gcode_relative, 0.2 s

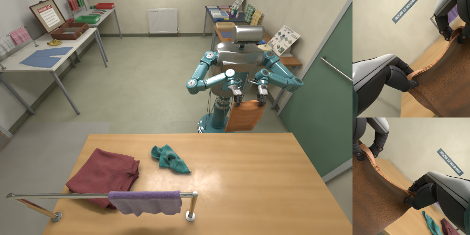R 502 -93 1041, 42 4 -90, 90 9 43, 3, tips 17 37 124, 22 54 125, 5 55 124. L 502 69 1042, 42 -5 -91, -90 10 -42, 3, tips 16 -36 124, 21 -54 125, 5 -55 124. Base. Camera 1347 -516 1793, -70 0 -72, 1 100 -1

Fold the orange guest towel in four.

T1 G91 G1 X9.1 Y0.3 Z-8.8 A0.0 B-1.2 C-0.1 S0.0
T2 G91 G1 X10.5 Y-0.1 Z-8.6 A0.0 B-1.3 C0.0 S0.0
